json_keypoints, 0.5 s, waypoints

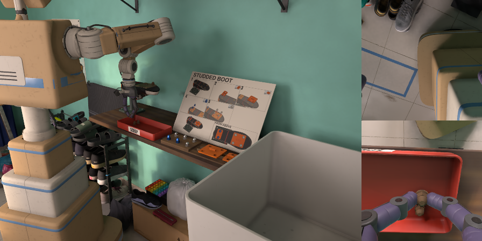R 277 -295 815, 0 1 -100, 43 90 1, 8, tips 0 -12 145, 0 12 146. L 272 218 727, 0 0 -100, 0 -100 0, 126, tips 0 75 146, 0 -74 147. Base. Camera -911 -860 1269, 91 24 -35, 26 -97 0
{"right": {"points": [277.1, -297.1, 935.1, 271.5, -307.7, 814.9, 283.4, -282.9, 815.3], "thumb": [0.0, -12.2, 145.3], "index": [0.0, 12.0, 146.1]}, "left": {"points": [272.3, 218.1, 846.7, 272.0, 145.2, 726.7, 272.0, 291.3, 726.8], "thumb": [0.0, 74.6, 146.0], "index": [0.0, -74.1, 146.5]}, "base": [0.0, 0.0, 0.000]}

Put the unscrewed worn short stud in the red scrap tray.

{"right": {"points": [277.8, -295.7, 899.5, 273.9, -304.6, 779.5, 282.4, -286.5, 779.5], "thumb": [0.0, 5.8, 136.3], "index": [0.0, -15.3, 131.2]}, "left": {"points": [272.4, 218.0, 846.8, 272.1, 145.0, 726.8, 272.1, 291.1, 726.8]}}
